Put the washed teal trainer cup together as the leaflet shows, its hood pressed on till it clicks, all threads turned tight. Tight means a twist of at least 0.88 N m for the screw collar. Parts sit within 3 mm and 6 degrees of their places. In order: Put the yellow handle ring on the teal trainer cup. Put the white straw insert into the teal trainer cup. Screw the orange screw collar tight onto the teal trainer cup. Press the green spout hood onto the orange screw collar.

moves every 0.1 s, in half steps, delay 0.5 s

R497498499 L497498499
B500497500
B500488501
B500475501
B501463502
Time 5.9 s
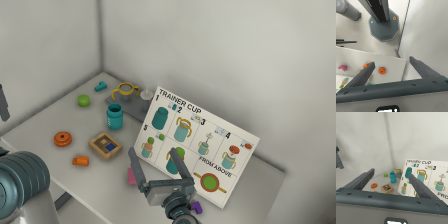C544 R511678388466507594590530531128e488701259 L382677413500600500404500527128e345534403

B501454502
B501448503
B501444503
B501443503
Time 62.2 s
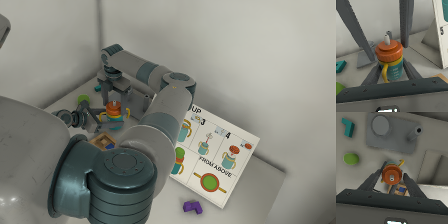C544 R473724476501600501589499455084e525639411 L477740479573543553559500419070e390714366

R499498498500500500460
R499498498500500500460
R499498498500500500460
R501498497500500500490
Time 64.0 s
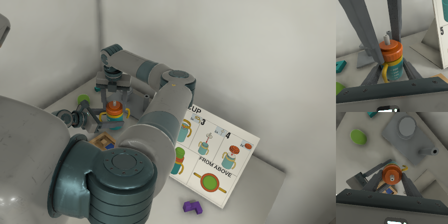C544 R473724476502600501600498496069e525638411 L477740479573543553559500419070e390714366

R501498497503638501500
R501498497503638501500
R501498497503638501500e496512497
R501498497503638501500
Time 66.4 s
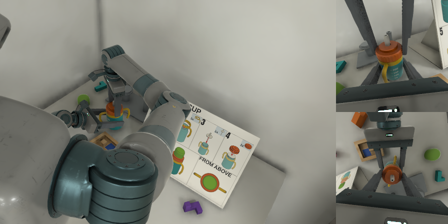C544 R473725476501600501466499594069e522655406 L477740479574542553558499419070e389714366

hold
R499496498500514500500
hold
hold
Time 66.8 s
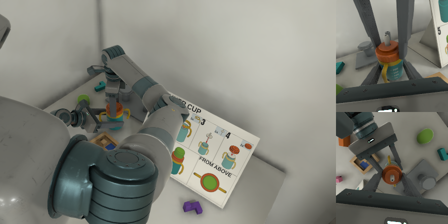C544 R473725476501600501505499600069e521657405 L477740479576542549555499416070e387714369

hold
hold
R499496498500512500523 L498498501500488500528
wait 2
L502498499
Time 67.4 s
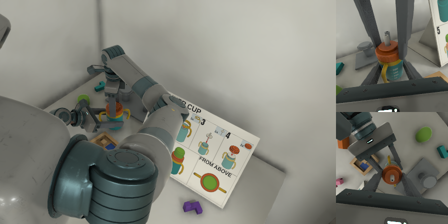C544 R473725476501600501507499600069e521657405 L477740479576542549554499416070e386714369

R501498497
hold
L496496497
L485488490
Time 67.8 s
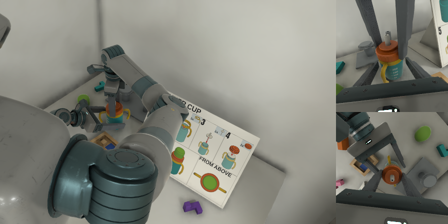C544 R473725477501600501511499599069e520657405 L477740479575542551557499418098e388714367

L471478477
L449462460e457510467
L429448445
L414436442
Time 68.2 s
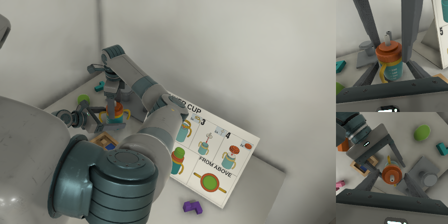C544 R473725476501600501512499599092e520657405 L477740479574542553559499419098e389714366

L408434452500498500500
L410438494497490504500
R501494497 L415446541494484506500
R501476497 L421452581492478507500
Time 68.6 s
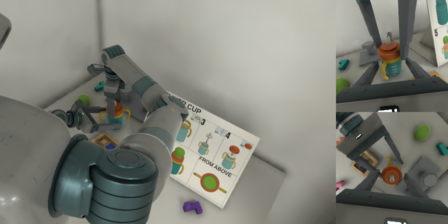C544 R473725477501600501512499599092e520657405 L469735474573542553559500419098e384716361

R502450499501500502500 L425462600491474509500e512486576
R505420497502502508500 L427482604491474509500e520484575
R511400492504504516506 L427506604491472509500e544484565
R522404486505508527500 L430532597491472509500e552484554
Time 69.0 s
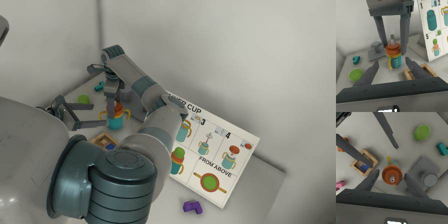C544 R473725476501600501512499599092e520657405 L456726470571544555561499421098e377717356

R529416482508510536500 L437548589491474509500
R535430481509512543500 L447550574493478508500
R538436482511512546500 L460542556495482507500
R536438483511512549500 L475526534
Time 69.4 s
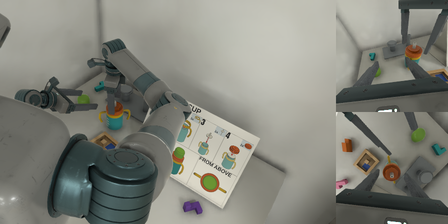C544 R473714476498600502513498599092e525654405 L442721489560550563573499432098e380714368

R536436483511512549500
R535436481511512549500
R535434481511512546500
R536434483511512546500e560528434
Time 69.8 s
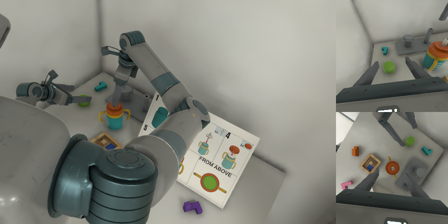C544 R478701474476597509520496598098e540656398 L432729502549556567581499442098e385712375

R537432484511512546500
R537432484512512548500
R535434485511512546500
R531442486510512540500
